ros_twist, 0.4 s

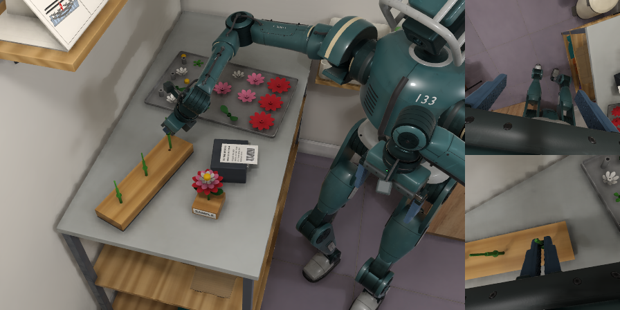R 457 -519 149, 14 -54 -83, -97 -26 1, 7. L 390 147 400, 0 0 -100, 0 -100 0, 110. Base. Camera 997 346 1197, -44 -47 -76, -73 68 0

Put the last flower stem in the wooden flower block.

right_twist: {linear: {x: 0.002, y: -0.012, z: -0.025}, angular: {x: 0.00, y: 0.00, z: 0.00}}
right_gripper: {position: 0.000}
left_twist: {linear: {x: 0.000, y: 0.000, z: 0.000}, angular: {x: 0.00, y: 0.00, z: 0.00}}
left_gripper: {position: 0.110}
cmd_vel: {linear: {x: 0.000, y: 0.000}, angular: {z: 0.000}}
